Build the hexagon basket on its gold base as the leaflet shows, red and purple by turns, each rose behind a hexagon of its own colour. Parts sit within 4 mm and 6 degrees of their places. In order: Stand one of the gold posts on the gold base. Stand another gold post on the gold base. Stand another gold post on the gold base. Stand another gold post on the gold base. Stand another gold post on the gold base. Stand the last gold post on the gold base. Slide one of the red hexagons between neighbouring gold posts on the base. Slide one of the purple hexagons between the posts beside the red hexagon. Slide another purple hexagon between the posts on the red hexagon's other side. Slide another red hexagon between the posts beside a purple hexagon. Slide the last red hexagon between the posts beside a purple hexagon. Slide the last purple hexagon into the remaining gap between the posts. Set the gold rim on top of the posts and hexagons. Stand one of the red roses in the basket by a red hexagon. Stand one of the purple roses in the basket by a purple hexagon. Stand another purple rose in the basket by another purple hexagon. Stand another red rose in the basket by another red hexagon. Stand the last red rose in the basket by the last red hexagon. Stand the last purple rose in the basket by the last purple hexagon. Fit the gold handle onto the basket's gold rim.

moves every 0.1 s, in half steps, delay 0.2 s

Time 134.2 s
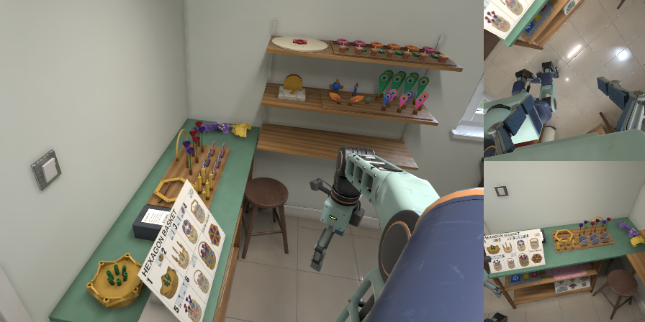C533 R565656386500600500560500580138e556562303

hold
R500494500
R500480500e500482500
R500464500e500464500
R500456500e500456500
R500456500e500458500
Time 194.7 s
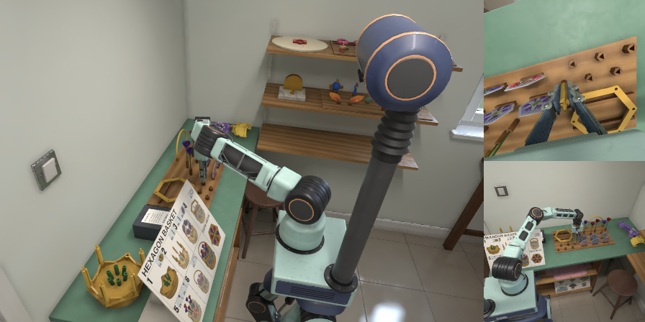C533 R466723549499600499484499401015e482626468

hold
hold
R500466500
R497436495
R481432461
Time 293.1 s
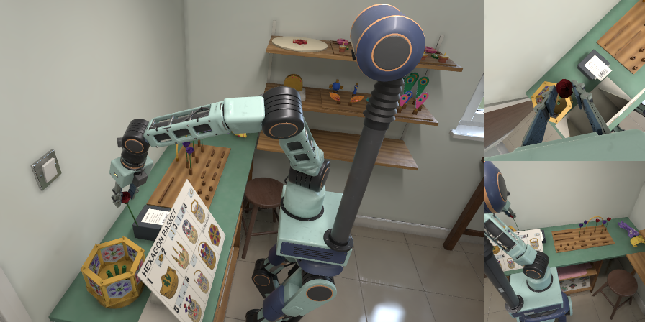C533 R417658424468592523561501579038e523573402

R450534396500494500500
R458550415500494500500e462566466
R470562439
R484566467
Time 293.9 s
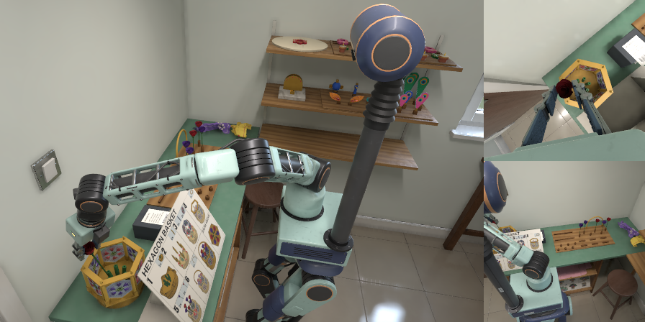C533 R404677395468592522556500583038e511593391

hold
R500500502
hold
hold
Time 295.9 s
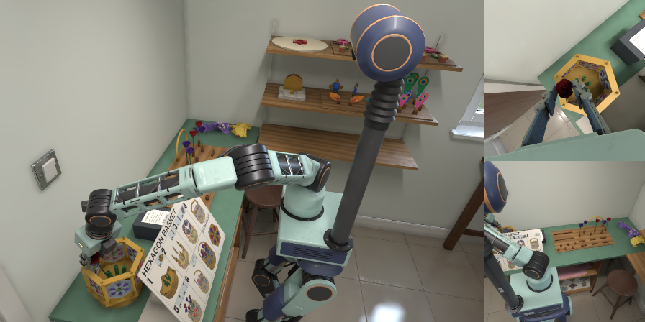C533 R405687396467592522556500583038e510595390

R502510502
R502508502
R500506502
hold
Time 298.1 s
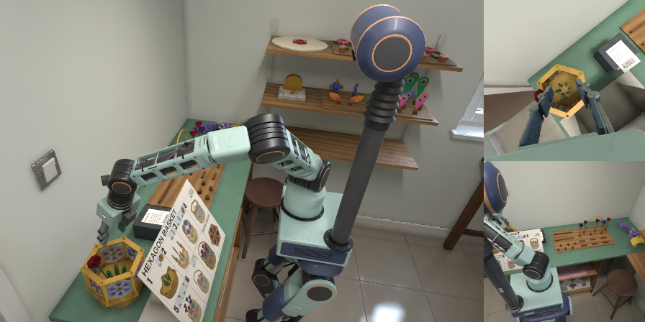C533 R416677419469593519552500585056e518577402

R528506625496492491500
R528506625496490491500
R528506623497490488500e479482570
R528506623497488488500e476490567
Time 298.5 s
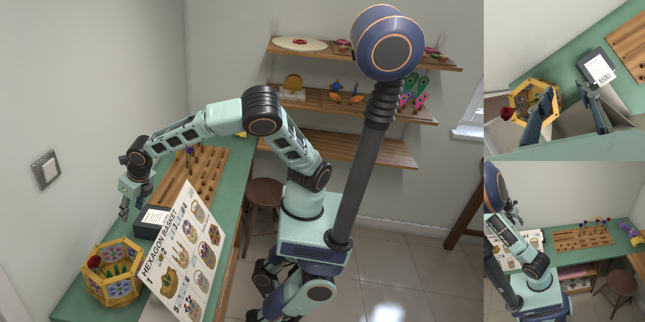C533 R422679445474595514546499589056e514569419

R527506621495488489500e475494569
R528506623495490489500e475500573
R528506625495490489500e473506574
R528506623498488490500e473510570
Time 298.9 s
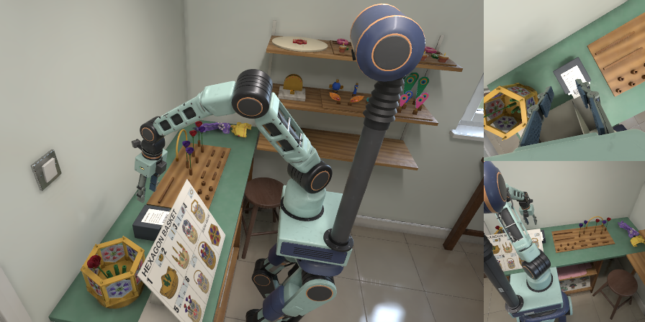C533 R427680472480598509538499592056e509567435

R527506621498488490500e473514570
R527506621496488491500e471520570
R527506621496490491500
R528506625498490490500
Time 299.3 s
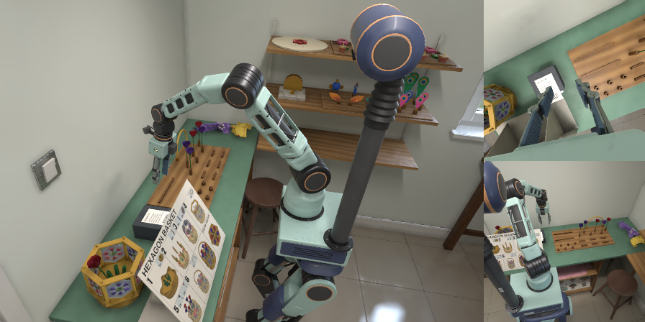C533 R433681498487599505529499596056e502571450

R530506624498490490500
R528506623498490492500
R528506625498492492500
R528506623496492493500e484554584
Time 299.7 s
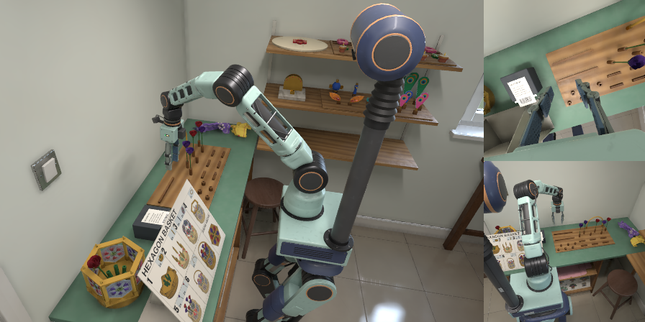C533 R439682525494600501522500598056e497578468

R527506621497494495500e490558584
R525506611499496496500e498556580
R522506598502496498500e504552573
R518508580e507544560
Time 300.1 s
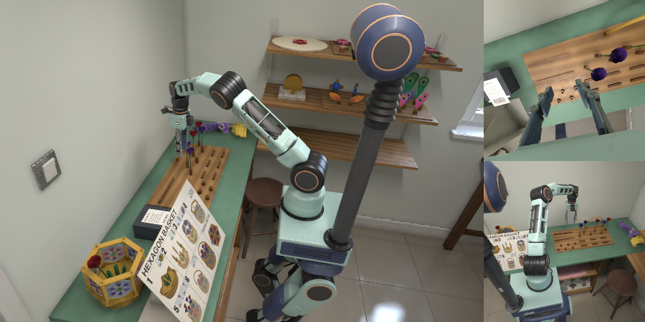C533 R444683552499600498517502599056e495591487

R514512560e506536546
R508518535e500524529
R501522514
R499514504
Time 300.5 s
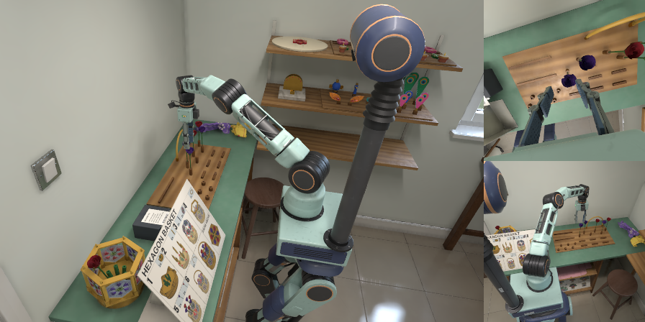C533 R448685568500600498515502599056e496599498

hold
hold
hold
R500528500
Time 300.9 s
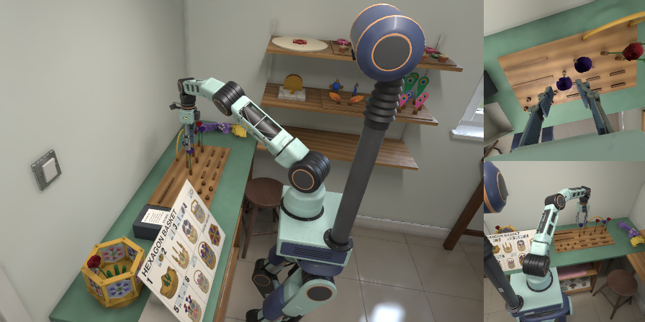C533 R448688569500600499515501599056e496600498

R500552500500500500496
R500548500
R500522502
R502508500
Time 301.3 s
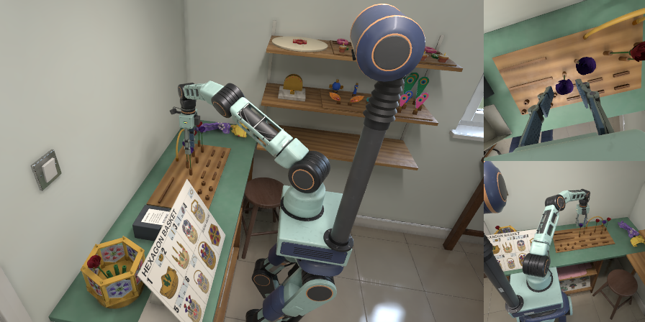C533 R448696569500600499515501599056e494603499

hold
hold
R498500500500500500478
hold
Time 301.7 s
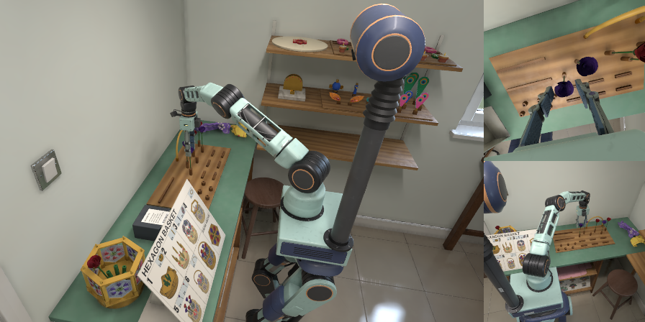C533 R448697569500600499515501599052e494603499

hold
hold
hold
hold
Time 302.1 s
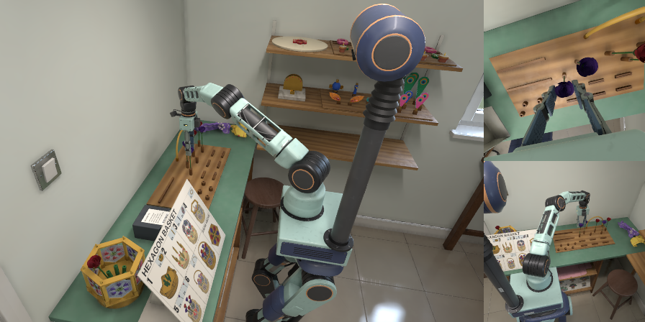C533 R448697569500600499515501599039e494603499

R500480500
R500460500
R500438500
R501428494
R494436456
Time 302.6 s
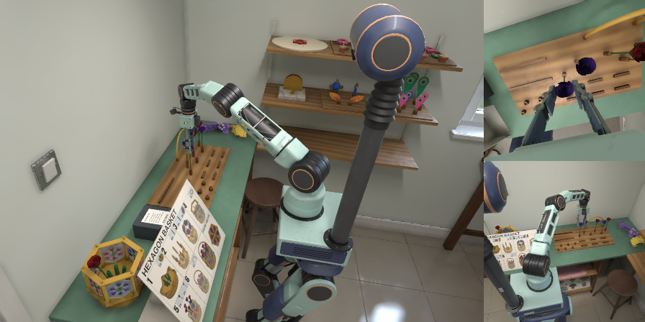C533 R448691569500600499515501599039e496600498

R487450413500498500500e496434425
R480466384502494500500
R479476378502492500500
R481482379502490498500
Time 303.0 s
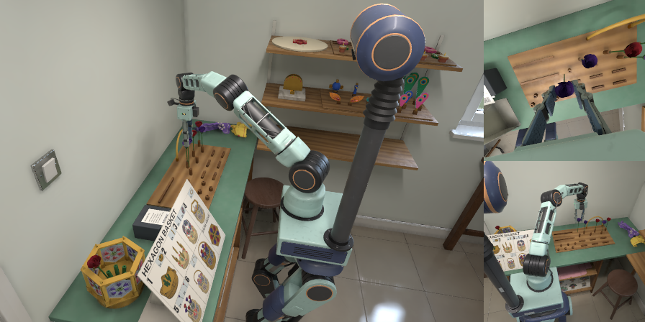C533 R446678556499600500514500599039e496586484

R481482379502488498500
R481482377504488499500
R481482377504488499500
R481482377502488500500e524468425
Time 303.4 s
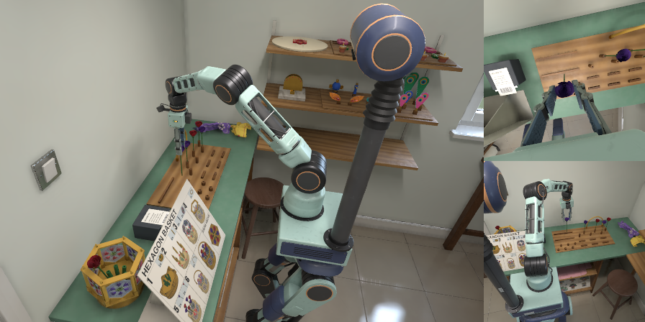C533 R442674529499600502506498600039e500574465

R481482377502486500500
R481482379504486499500
R481482377504484501500
R481482379504484501500
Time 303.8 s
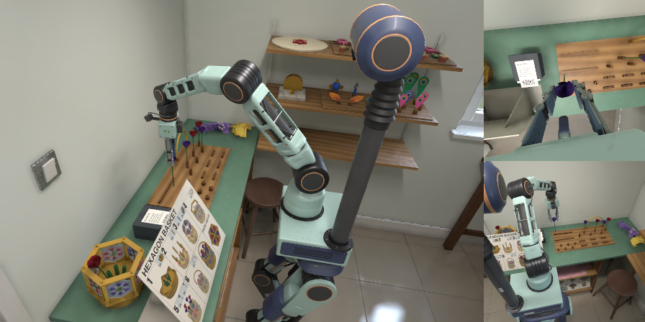C533 R438670503499600506496494600039e507567450

R481482379504484499500
R479482378504486499500
R478482376504486501500e519496447
R481482377504484501500
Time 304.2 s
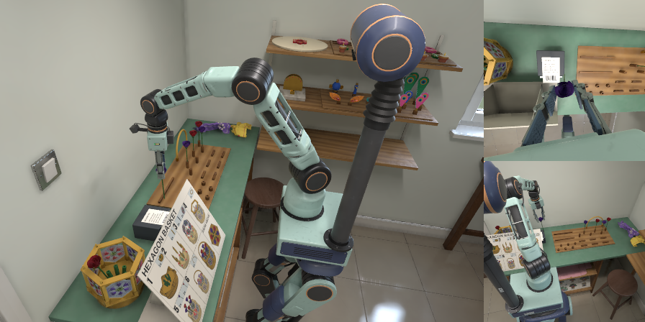C533 R434666476497600510484490598039e513564439

R481482379504484501500
R479482380504486501500
R481484377504486499500
R481484377504486499500
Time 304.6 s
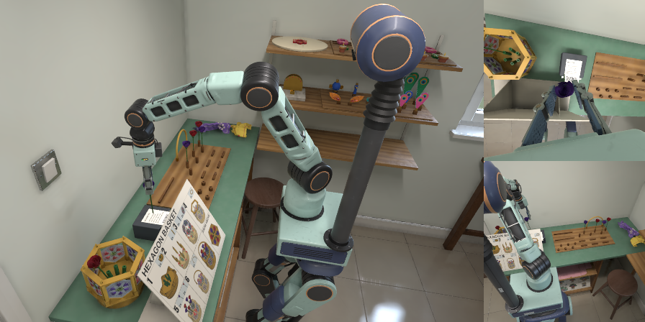C533 R430662450495599513474486595039e516564428

R481484377504488501500
R481486377502488502500e493526448
R479492378502488502500
R476510382502490502500
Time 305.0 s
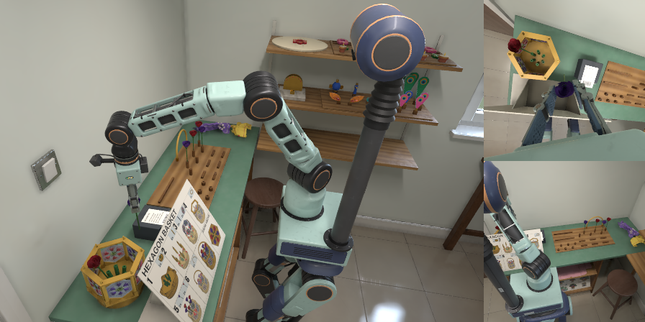C533 R426659423493598516464482592039e515568418

R476530393502492502500
R477552417500492500500
R481568445500494500500
R486570474
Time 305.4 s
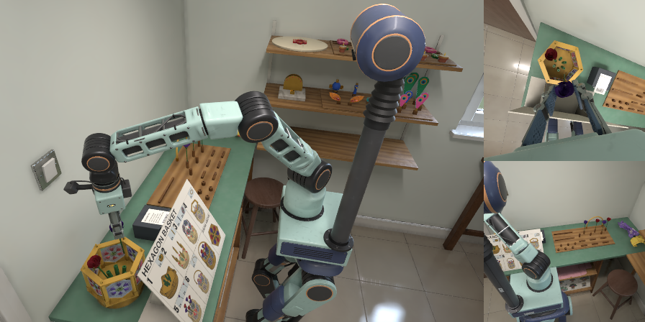C533 R422662398492598518458480589039e509579408

R490560494
R495542503
R497528505
R498514502
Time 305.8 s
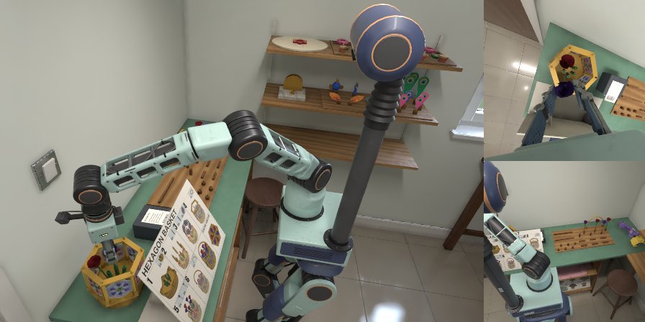C533 R419676393492598518457480588039e505585405

hold
hold
hold
R500500502
